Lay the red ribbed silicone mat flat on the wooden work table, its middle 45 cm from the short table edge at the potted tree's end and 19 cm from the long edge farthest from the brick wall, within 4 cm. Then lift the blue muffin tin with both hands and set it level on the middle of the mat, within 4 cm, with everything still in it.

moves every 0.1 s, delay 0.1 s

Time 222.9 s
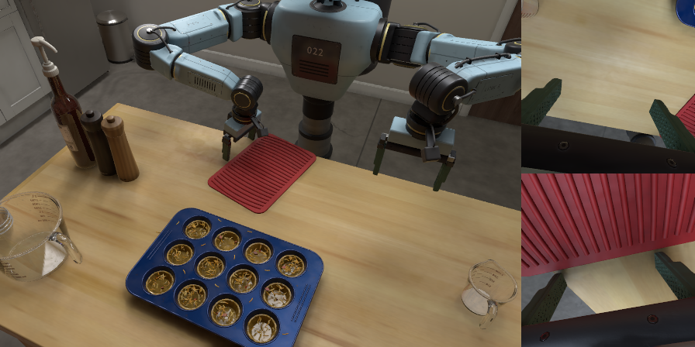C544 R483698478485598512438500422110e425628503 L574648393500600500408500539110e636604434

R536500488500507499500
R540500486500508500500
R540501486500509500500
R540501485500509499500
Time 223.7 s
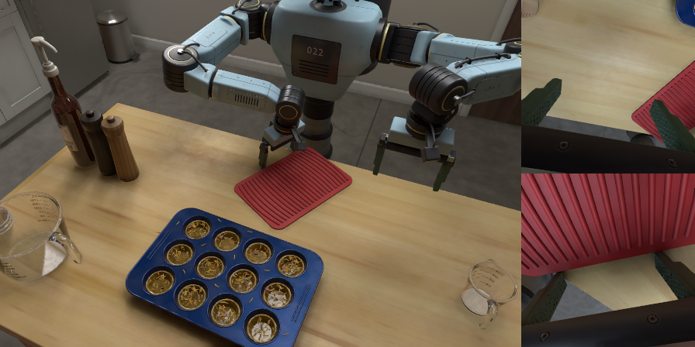C544 R513698467488598516420500440110e449632480 L574648393500600500408500539110e636604434

R535500478499509500500
R535500477499509499500
R534500476499509500500
R533500474499509500500
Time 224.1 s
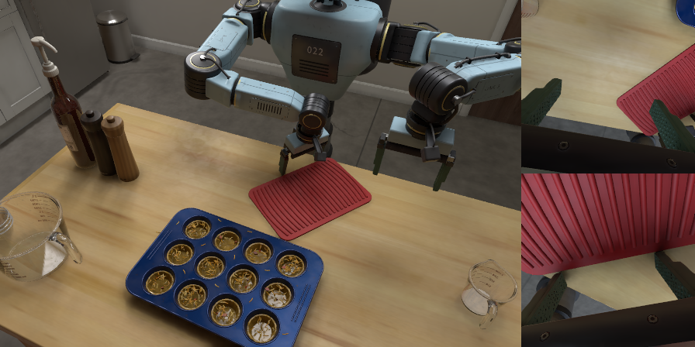C544 R531697457491598517412500453110e468633472 L574648394500600500408500539110e636604434

R532500473499509500500
R529500473499509500500
R525500476500508500500
R520501480499506499500
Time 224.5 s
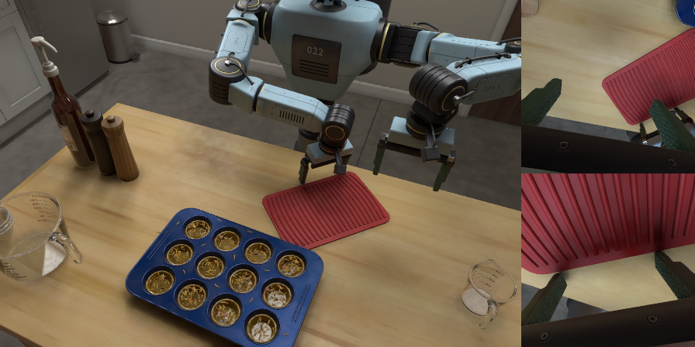C544 R543697447493598518407500465110e480634470 L574648393500600500408500539110e636604434

R515502484499505500500
R509501489
R504501494
R501501497
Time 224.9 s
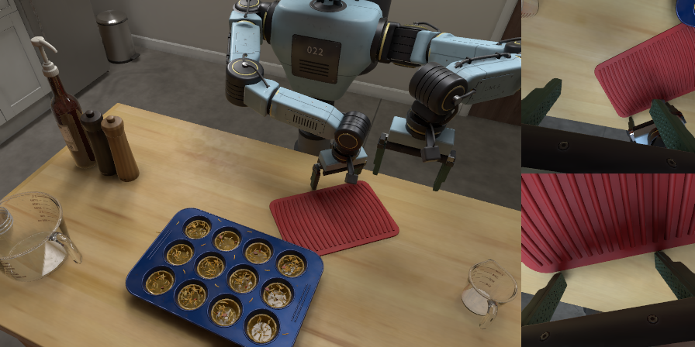C544 R549697441494598519404500472110e489634469 L574648394500600500408500539110e636604434

R499501498499500499500
R499501499
hold
R498499500
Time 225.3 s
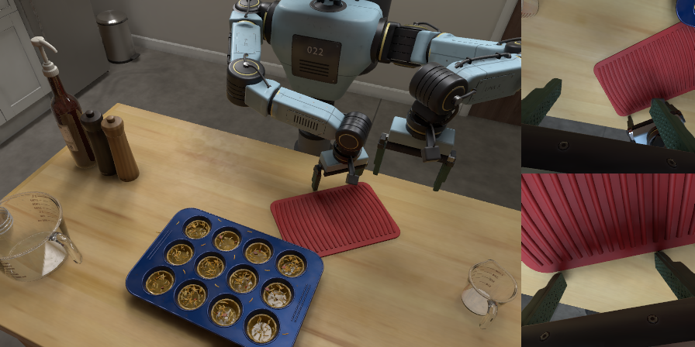C544 R550697440495598519404500472110e489634469 L574648393500600500408500539110e636604434

R497490503500500500500
R494480504499503500492
R485482496498514501500
R476491486498524502485
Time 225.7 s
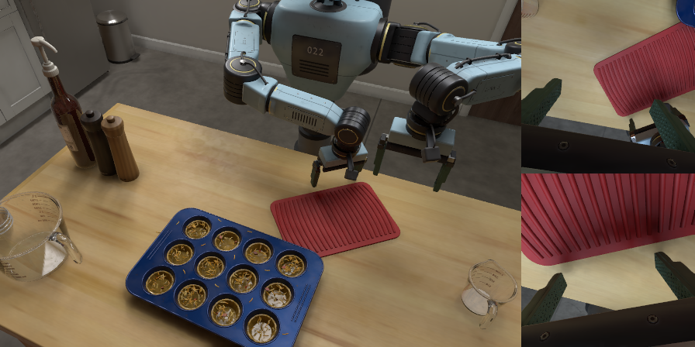C544 R549693441496598518403500474110e487632469 L574648393500600500408500539110e636604434

R472497480497529502500
R472499478497531502478
R472500478497531502500
R471500478496531503492
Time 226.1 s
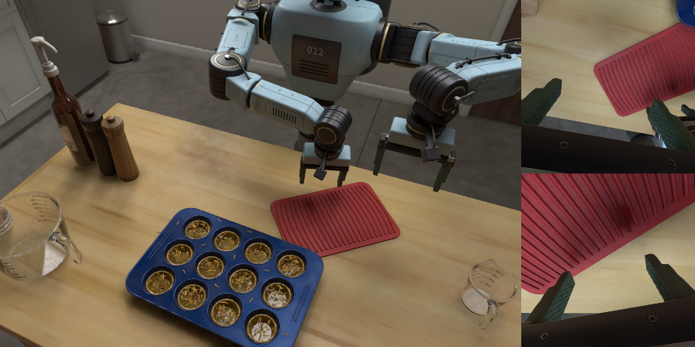C544 R536690432500599514402497521087e476630470 L574648393500600500408500539110e636604434

R471500477496531503500
R471500477496531502493
R470500477496531502500
R470500477497530502492
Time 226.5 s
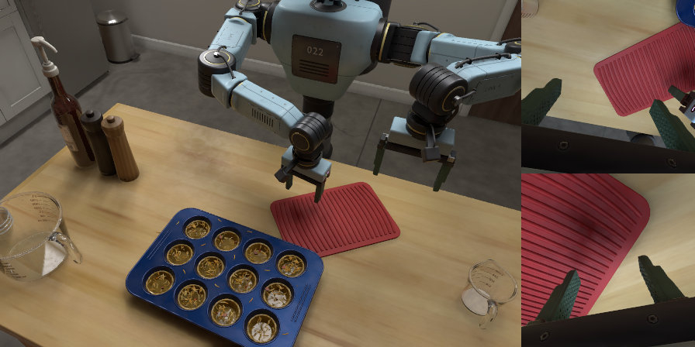C544 R524690424502600509420496559072e471629471 L574648393500600500408500539110e636604434

R471500477497530502500
R472501478496530503496
R474504480497525502500
R477507484498519501500
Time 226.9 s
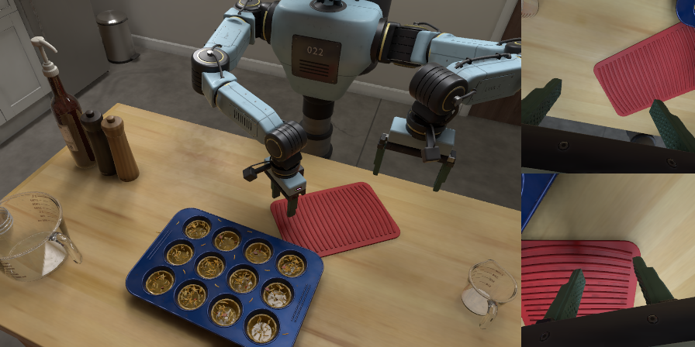C544 R511690414501600503455498589060e468629472 L574648393500600500408500539110e636604434

R482511489498511501500
R487512492499504501500
R494508496
R499503499
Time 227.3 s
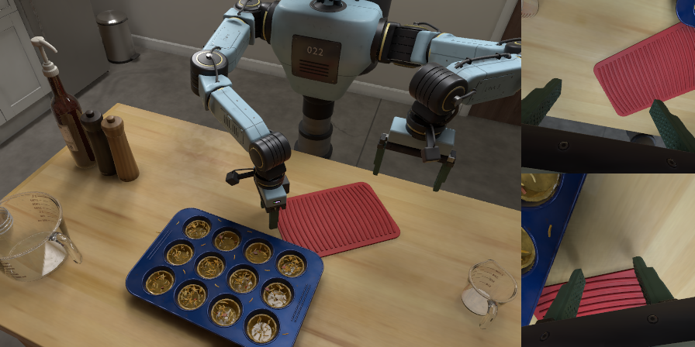C544 R503694408500600501473499596060e467631473 L574648393500600500408500539110e636604434

hold
hold
R500501500
R500503498
R500505497
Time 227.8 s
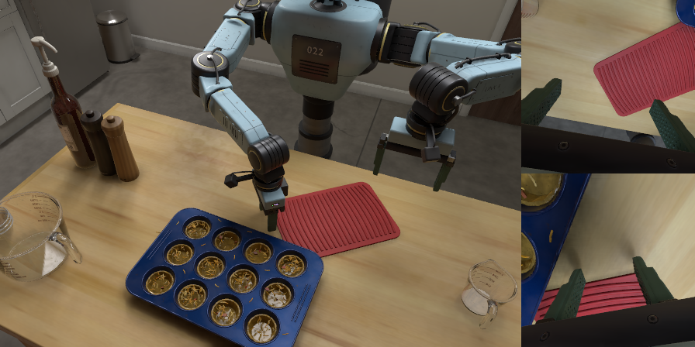C544 R503695408500600501473499596060e467631473 L574648393500600500408500539110e636604434

R501505497
R501505497
R500505498
R500506500
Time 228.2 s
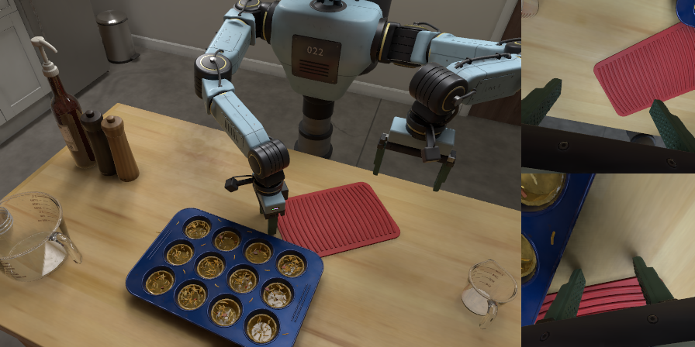C544 R503698406500600501473499596060e470633472 L574648393500600500408500539110e636604434

R500506500
R500505500
R500500500
hold
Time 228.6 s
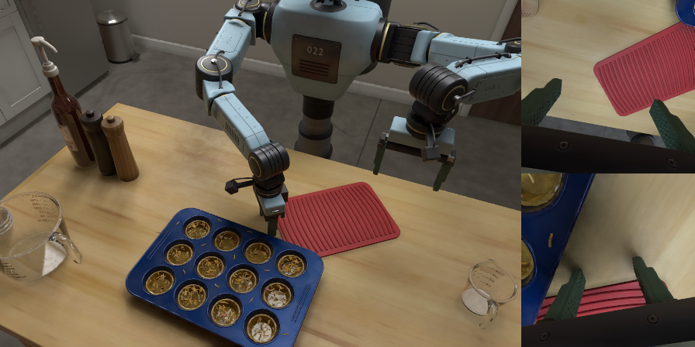C544 R503699406500600500473500596060e469634472 L574648394500600500408500539110e636604434

hold
hold
hold
hold
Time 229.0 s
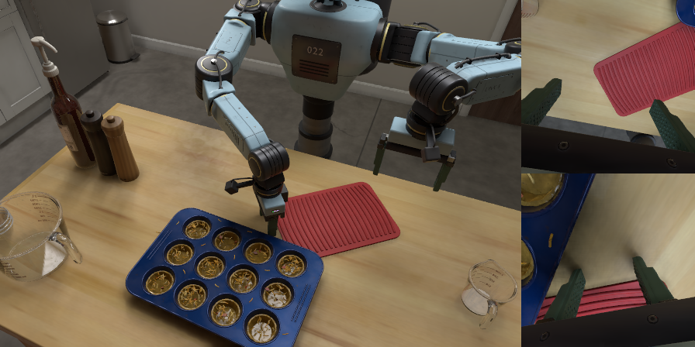C544 R503699406500600501473499596060e469634472 L574648393500600500408500539110e636604434

R501498500
R503496501
R505497502
R507499504500501500500
R512500507
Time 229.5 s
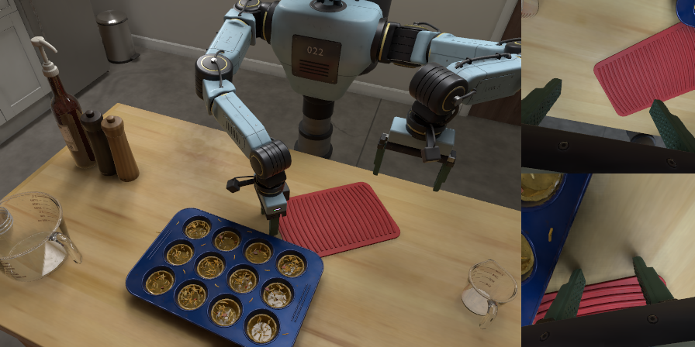C544 R504698407500600501473499596060e470633472 L574648393500600500408500539110e636604434

R516500509500502500500
R519500511500502499500
R517500510500502499500
R511500507
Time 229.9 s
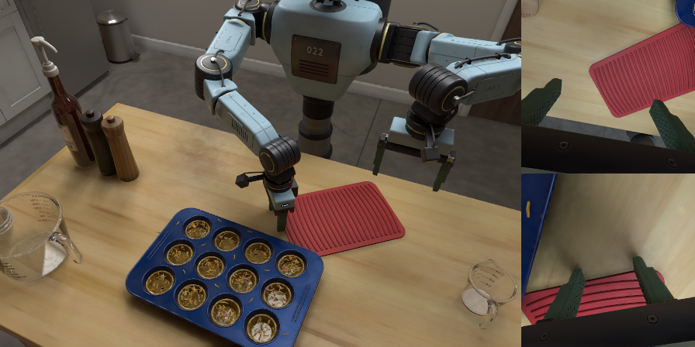C544 R510698410500600500475500597060e469633472 L574648393500600500408500539110e636604434

R507500504
R504500502500500500500
hold
hold
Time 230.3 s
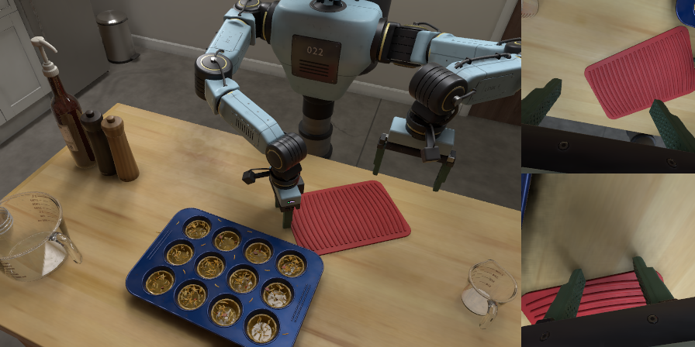C544 R513698412500600500477500597060e469632472 L574648393500600500408500539110e636604434

hold
R498488500 L494504495499499503496
R494475498 L487508490499499506488
R484467494498497500500 L480512484499499509500
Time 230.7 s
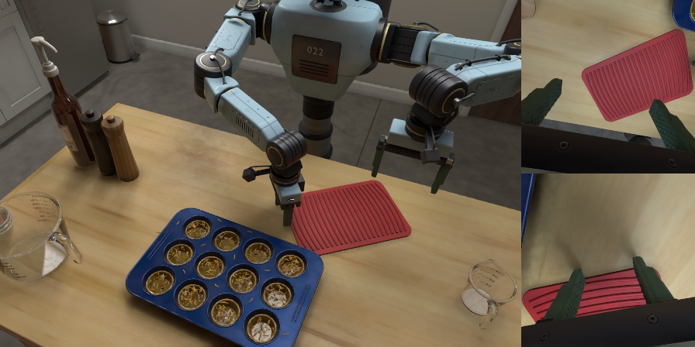C544 R512694412500600500477500597060e469631472 L572649392497600499408497538102e636605434

R474467491495494501497 L475514480498498512491
R463476487492491501500 L472516477497497514500
R457488484489489501495 L471517476497497515491
R454495483487488501500 L470517476497497515500
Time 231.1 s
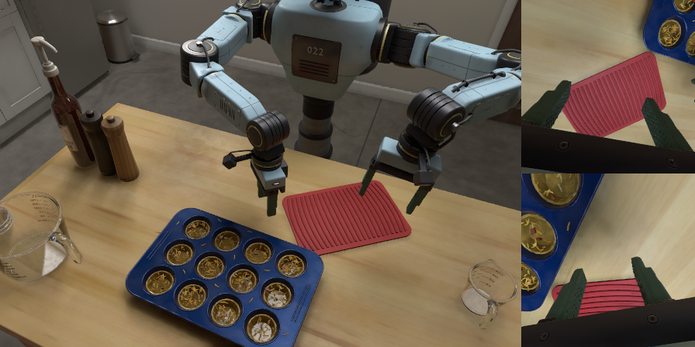C544 R500682408499600491467509594054e461624475 L562655383479598495408482536082e633609431

R454496482487487501500 L470516475497497515492e489511493
R454496482488487501500 L471517475497497515500
R455496483487487501496 L470517475497497515491
R455496483487487501500 L470516475497497515500
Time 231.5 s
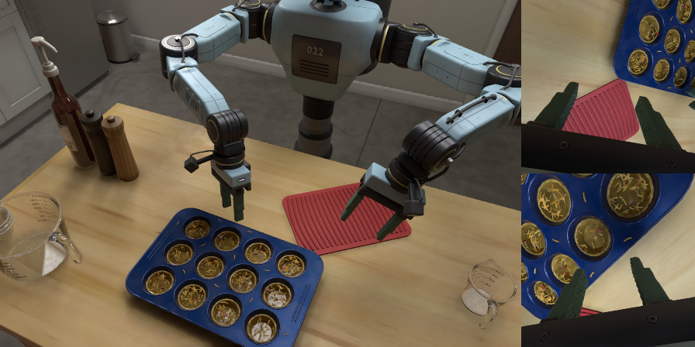C544 R477680399502595469447527580050e444625484 L547664371456589490414461533063e627617427

R455495483487487502500 L470515476497497515491
R456495483487487502500 L471516476497497515500
R456495483487487501496 L472516475497497515492
R455495483487487501500 L471516475497497515500
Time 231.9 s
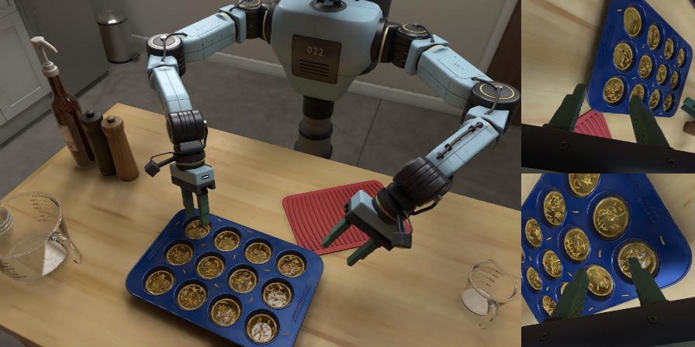C544 R460678393507589454433538564046e437627489 L536670361440579484422446531047e621624425

R456496484488488501500 L472516476497498514495
R460499485489489501500 L478518481498498511500
R466504487490490502500 L485519487498498508500
R478511492493493502500 L492517493499499505500
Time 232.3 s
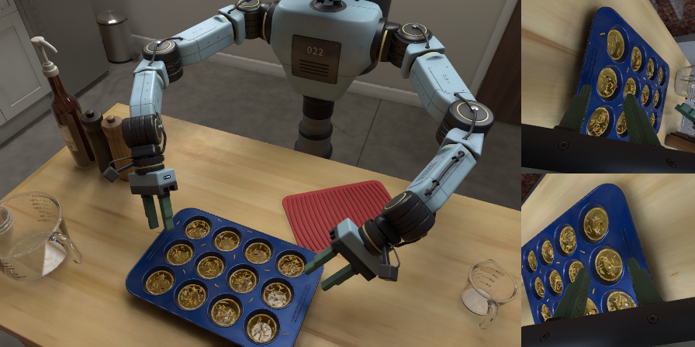C544 R441677386515579441423547544046e434632493 L525678352428566480431434531041e611635423

R490514496496496501500 L496514497e493507501
R498510498 L499508498e497501501
hold
R500500500
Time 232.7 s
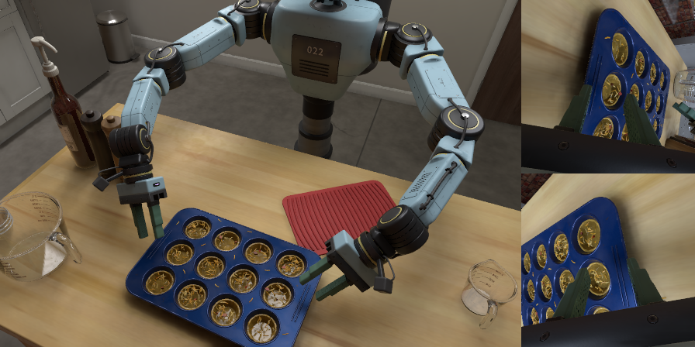C544 R437682384518576438421548537046e435637492 L524683351426564479433432531041e607639423

hold
R499501500 L500501500
R499506500 L500507500
R500512500 L500514500
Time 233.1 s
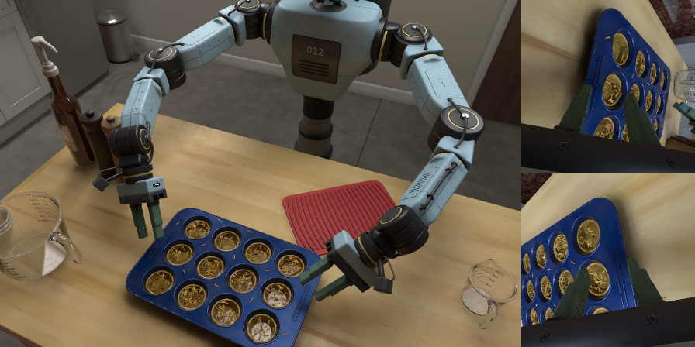C544 R437683384518577438420548537046e435638492 L524684351426564479433432531041e607640423

R500515499 L499517499
R500515498500500500495 L498517499500500501497
R501512496 L497513499
R502509495 L494509499
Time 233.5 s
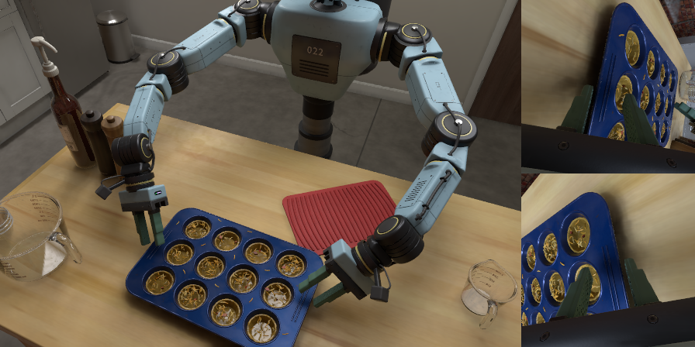C544 R436688384518577438420548537041e436640492 L524690350426563479434432531038e605643424

R503507495 L492506498
R503506495 L492506499
R502503496 L495503500
R500501499500500500497 L499501499500499500497
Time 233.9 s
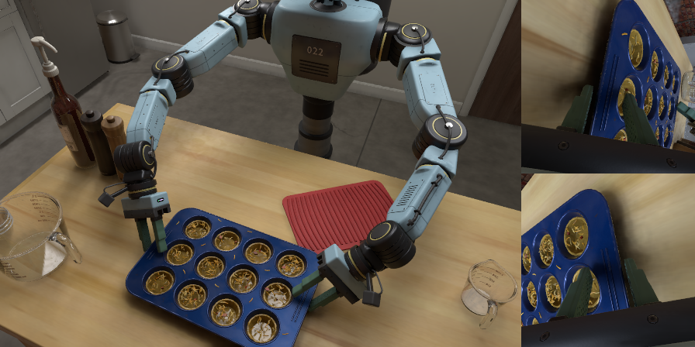C544 R438691381518577438421548537041e440642489 L520693350425563479434432531038e601645424

L500499500500499500497
R500500500 L500499500500500500493
R500500500500500500493 L500500500
hold
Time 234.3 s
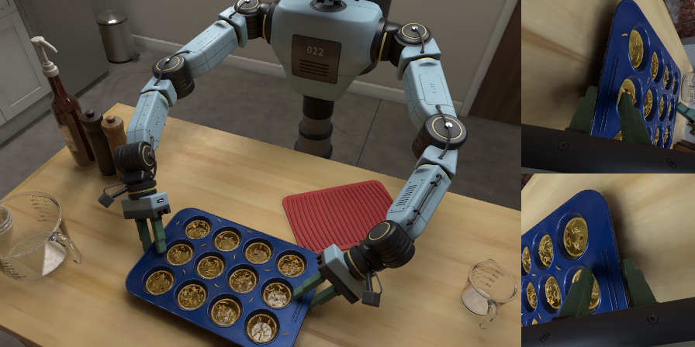C544 R438691381518577438421548537032e440642489 L520693350426563479433432530028e600645424

hold
R501500500500500500494 L500500500500500500494
R501500499 L499500500
R503500498500500500490 L497500501500500500490
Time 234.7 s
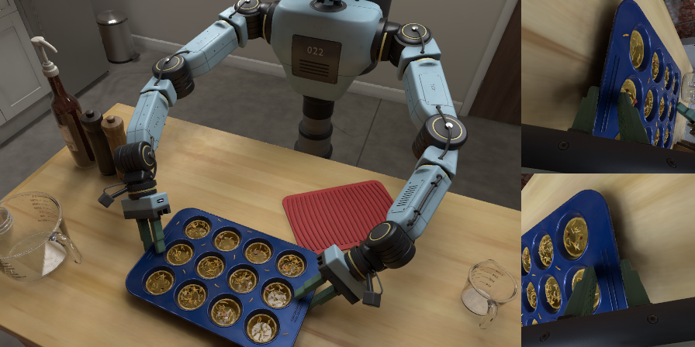C544 R438691381518577438421548537031e440642489 L521693350425563479434432530024e601645424

L495501502500500499490
R505500497
R505499497 L492501504500501499495
R506498497 L492499504
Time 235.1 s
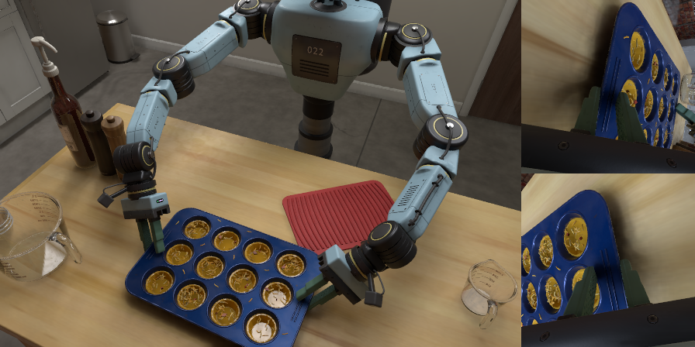C544 R437692381518577438421548537030e440642488 L521693349425563478434432530021e601645424

R506495498 L492497504
R506492498 L493494504
R506490497 L493492504
R507490497 L494491503
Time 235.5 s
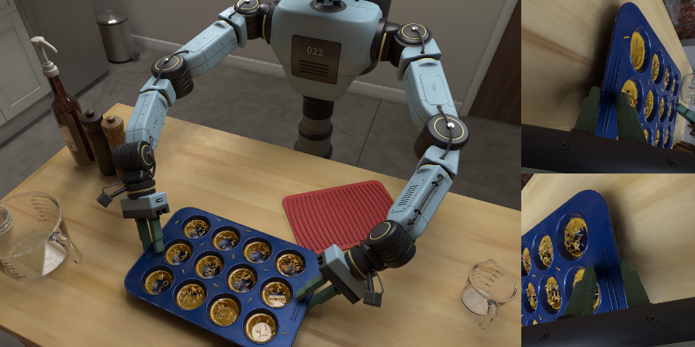C544 R437691381517577439421548538030e440641489 L521692349426563478433432530021e602645424

hold
hold
L493496504
hold
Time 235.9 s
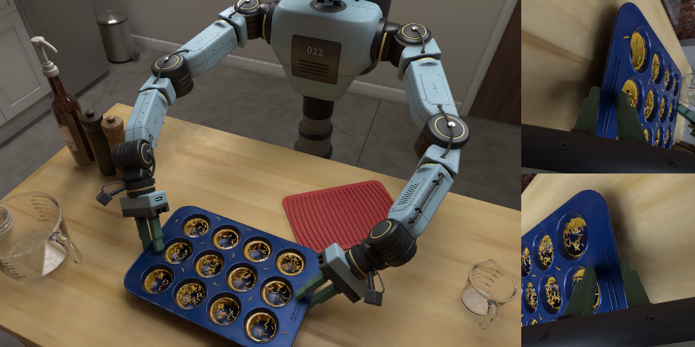C544 R437690381517577439421548538030e440641489 L521692349426563478433432530021e602644424

R507494498 L493495504
R507490497 L493490503499501500500
R507485497498499500500 L494486504
R507485497 L494485504
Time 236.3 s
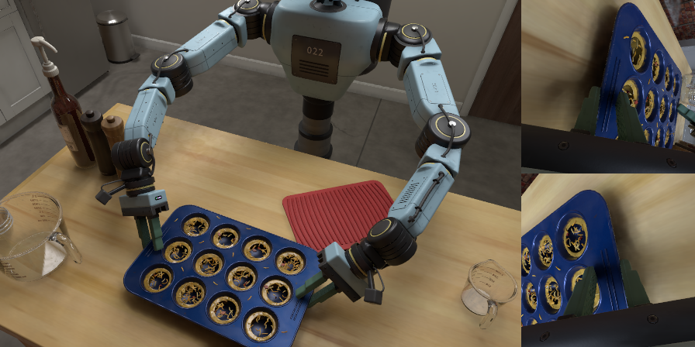C544 R437688381518577438421548538030e439640489 L521689349426564478433432530021e603643424

R507488498 L494488504
R507491498 L494492504499501500500
R509494498 L496495506
R511495499 L499496507
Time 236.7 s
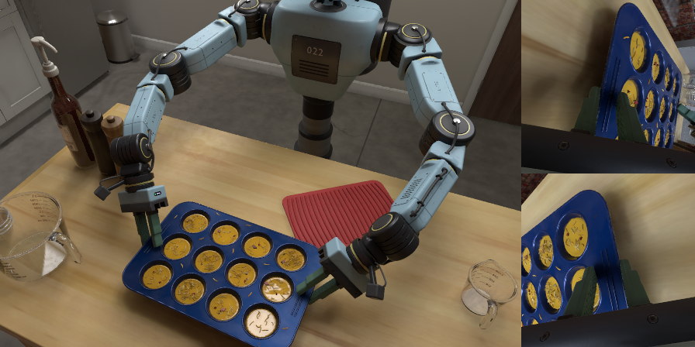C544 R437686381518577438421548537030e438639489 L521687350426563477433432530021e604642423

R513495500499498500500 L501496509
R514495501 L503496512500500500500e517493501
R517495502499497500500 L506496514499499500500
R520494503499497500500 L509496516499499500500
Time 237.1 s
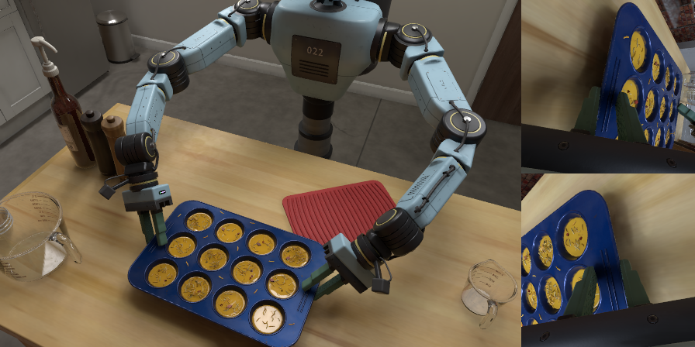C544 R441686383519576438420548535030e436639491 L525687353427563476432432529021e613641424

R523495504499496500500 L512496518500498500500
R526495506499496500500 L515495520500498500500
R528496507499496500500 L518496523500498500500
R531495508499495500500 L521496525500497500500
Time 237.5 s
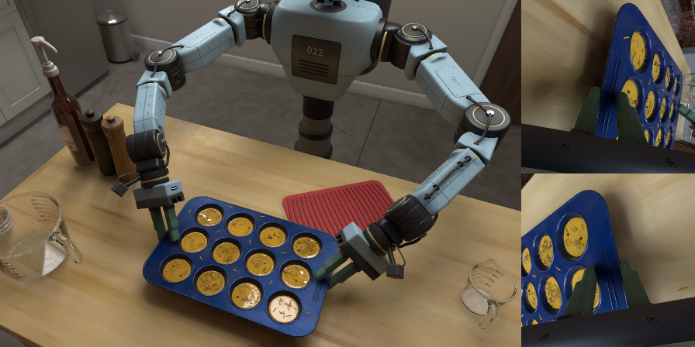C544 R447686385521577439419548532030e434639493 L533687359428564473431433526021e623639426

R533495508499494500500 L523496527499496500500e536485513
R535494509499494500500 L525495528499496500500e534484514
R536495510499494499500 L527496529500496500500e535487518
R537494510499494499500 L528496529500496501500e535490521
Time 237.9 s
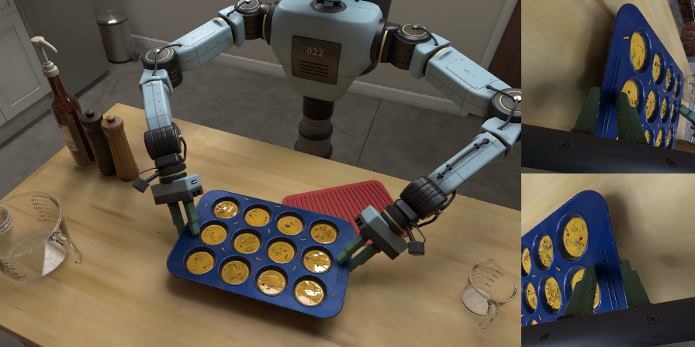C544 R459686390525577441416548527030e432639496 L546687369430563467429433521021e639634432

R538496511499493500500e500494499 L528497530500496500500e534492522
R538495511499493500500 L528496530500496500500e532495525
R538495511499493500500 L528495530499496500500e530498527
R539495511499493499500 L528496530499496500500e529499529
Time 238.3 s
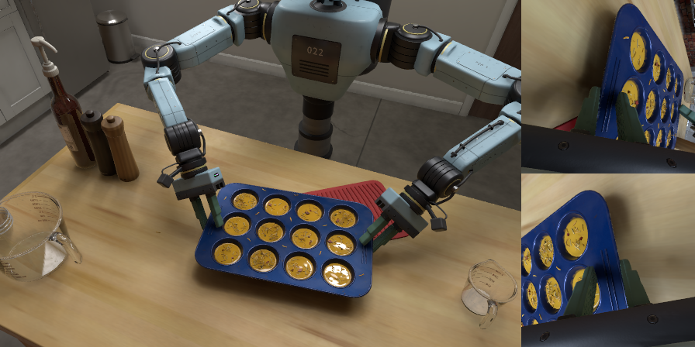C544 R472685395530577443414548520030e431637496 L561687382433563462428432515021e654631442

R539495511499494499500 L528496529499496500500e528498531
R539495511499494500500 L527496529499496501500
R538495511499493500500 L526496528499496501500
R537496511499494499500 L524497527500496500500
